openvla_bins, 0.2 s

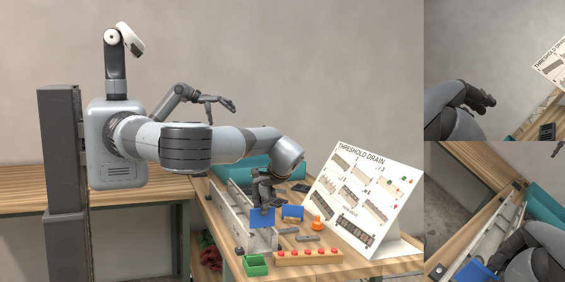R 147 202 1033, 0 97 23, -29 -22 93, 1, tips 16 37 123, 24 55 125, 6 54 124, -13 42 57. L 46 -113 1608, 50 85 14, -86 47 19, 96, tips 17 13 122, 29 -106 123, 6 -107 125, -18 -107 121. Base. Camera 565, 0 -98 -21

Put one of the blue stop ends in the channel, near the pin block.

128 132 129 130 130 129 0 128 128 128 128 128 128 128 128 128 128 128 128 128 128 128 128 128 128 255 128 128 128 128 128 128 128 128 128 128 128 128 128 128 128
